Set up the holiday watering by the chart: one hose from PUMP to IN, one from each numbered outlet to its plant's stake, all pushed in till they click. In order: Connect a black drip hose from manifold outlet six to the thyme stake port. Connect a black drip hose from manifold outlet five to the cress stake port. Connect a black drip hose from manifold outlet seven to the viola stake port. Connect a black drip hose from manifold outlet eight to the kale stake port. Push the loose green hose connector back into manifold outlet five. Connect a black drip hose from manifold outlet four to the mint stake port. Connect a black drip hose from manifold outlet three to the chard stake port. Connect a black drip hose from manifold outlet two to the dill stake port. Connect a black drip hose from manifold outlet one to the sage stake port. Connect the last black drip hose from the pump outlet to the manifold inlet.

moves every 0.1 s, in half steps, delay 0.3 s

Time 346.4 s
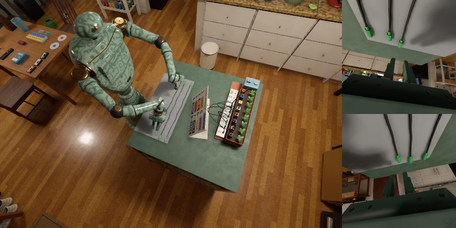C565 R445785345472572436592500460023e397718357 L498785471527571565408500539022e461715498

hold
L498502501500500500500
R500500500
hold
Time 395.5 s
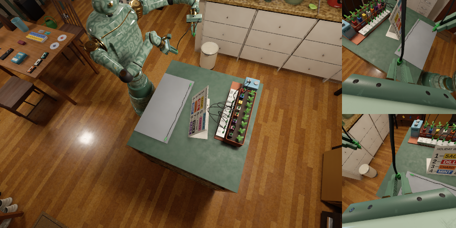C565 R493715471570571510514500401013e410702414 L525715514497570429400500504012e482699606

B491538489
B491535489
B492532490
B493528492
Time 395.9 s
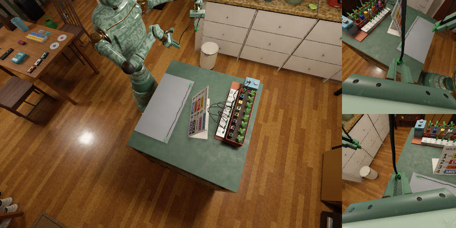C565 R498715484570571507510500400013e412702431 L531715526494570429400500508012e492699620

B494524493
B495520494
B496516495
B497512496
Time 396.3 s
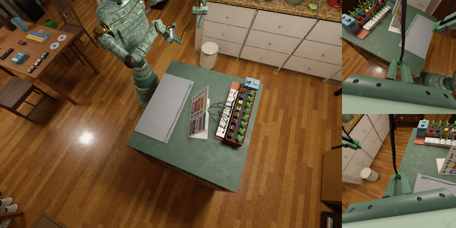C565 R501715494571571505507500400013e414702443 L536715535492570429401500511012e499699630

B499508498
B500504499
B499504495
B498508487
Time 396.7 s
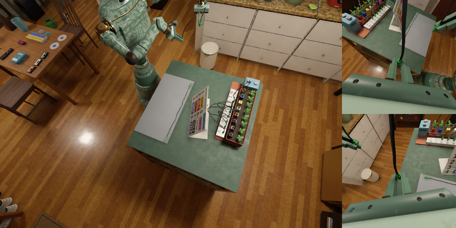C565 R503715499571571504505500400013e415702449 L538715540491570429401500513012e503699635

B497515478
B495521470
B494527463
B494532456
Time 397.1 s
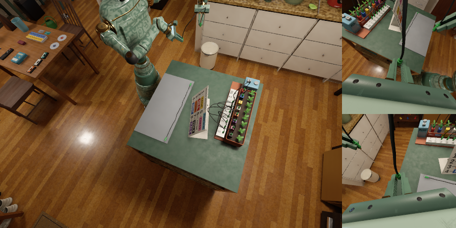C565 R503715498571571503504501400013e414702451 L539715539490570430401500514012e505699635

B493536449
B493540443
B492543439
B492545437
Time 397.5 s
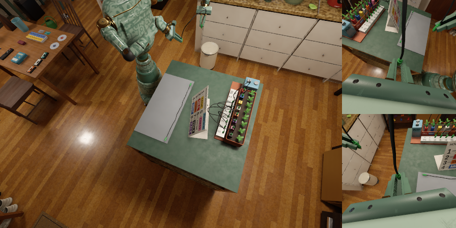C565 R501715497571571495493500400013e408702459 L541715533483570431403500525012e518699632

B492546436
B492547435
B492546435
B492544438
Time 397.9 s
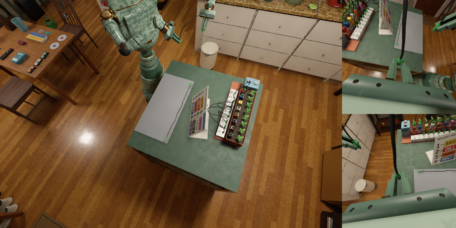C565 R498715495569571485478500402013e399702473 L543715525472570434408500539012e537699625

B492542442
B493539446
B494534452
B494529458
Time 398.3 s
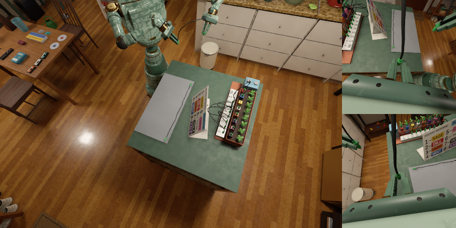C565 R493715493564571471458500409013e392702490 L543715512459570442418500558012e557699613

B495525465
B496519474
B497512483
B498506491
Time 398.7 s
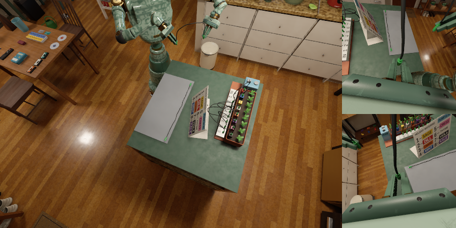C565 R489715492559571462445500416013e389702504 L542716504451570448427500569012e570699601

B499504494
B499507488
B497513478
B496520467
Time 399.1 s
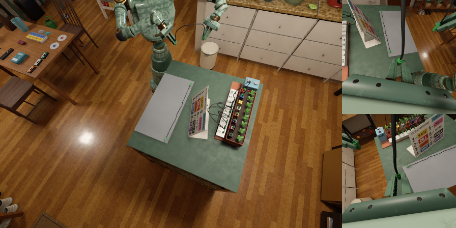C565 R488715491557571458441500419013e389702509 L541715501448570451432500573012e574699596

B495526457
B494531447
B494536439
B493540433
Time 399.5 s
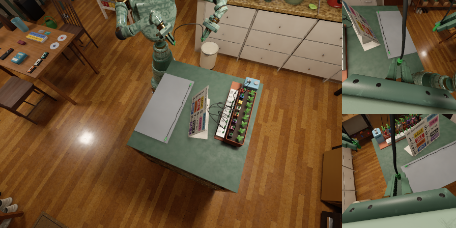C565 R485715491555571455436500423013e388702515 L539715497445570454436500577012e578699590

B493543428
B493546424
B492547423
B492546423
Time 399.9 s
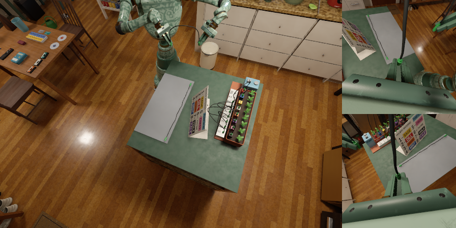C565 R478715490546571446424500435013e386702530 L532715486438570464450500587012e587699572

B493545425
B493543428
B493540434
B494536440
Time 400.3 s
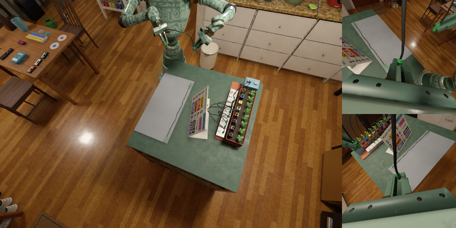C565 R470715490535571438413500452013e388702551 L522715477433570477468500595012e593699547

B494531448
B495525458
B496519468
B497512479
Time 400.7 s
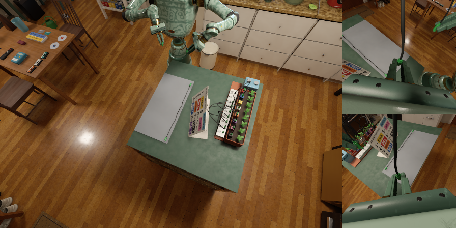C565 R461715493520571432404500472013e393702568 L509715468429570493490500600012e593699523

B499506490
B500503498
B500505501
B500510502
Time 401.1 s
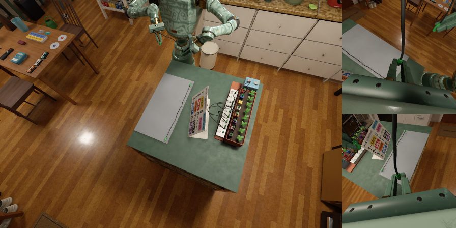C565 R457715495513571430402500482013e397702576 L502716465429570500500500600012e592699512

B500514502
B500518503
B499523504
B499528504
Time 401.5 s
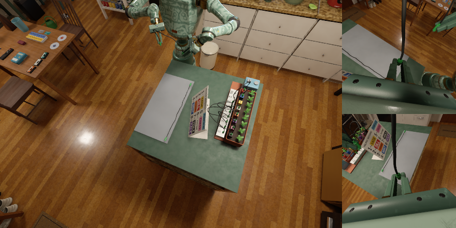C565 R458715494513571430402501482013e399702575 L503715464429570500500500600012e594699510

B499531505
B500535505
B500539506
B499542506
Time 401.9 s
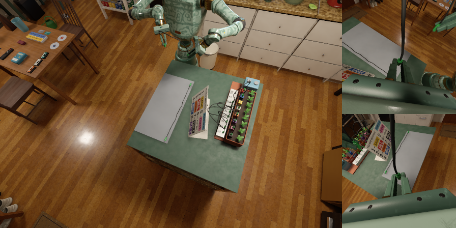C565 R468715489514571430402501481013e408702569 L513715459429570499499500600012e603699507

B499545507
B499547507
B499550507
B499552508
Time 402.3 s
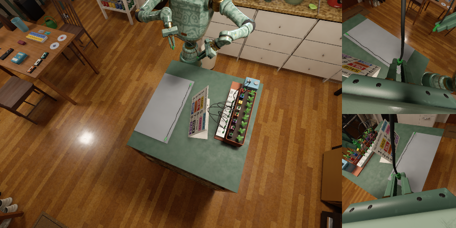C565 R484716480515571431402501480013e423702560 L530715452429570498498500600012e619699501

B499553508
B498554508
B498555508
B499556509
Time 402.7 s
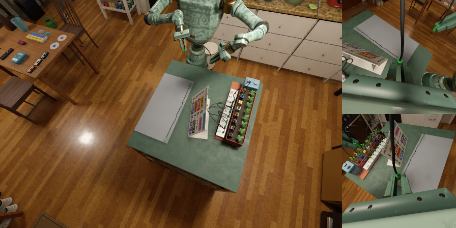C565 R503715472516571431402500478013e442702548 L549715444429570497496500600012e640699493

B499556509
B499555508
B499555508
B499554508
